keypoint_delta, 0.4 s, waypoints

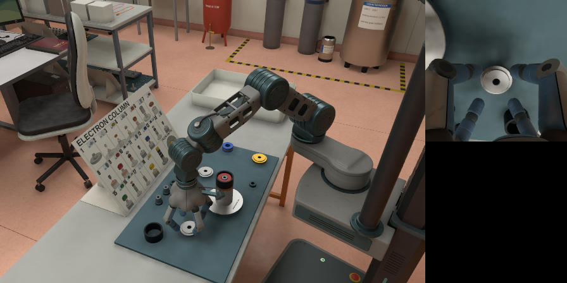R -70 834 717, 0 100 0, -86 0 -51, 64, tips 0 -41 157, 41 0 157, 0 41 157, -41 0 157. Camera 890, 0 59 80, 100 0 0

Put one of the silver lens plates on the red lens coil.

R501528499489501496507500506t500506500i496500500m500496500r505500500
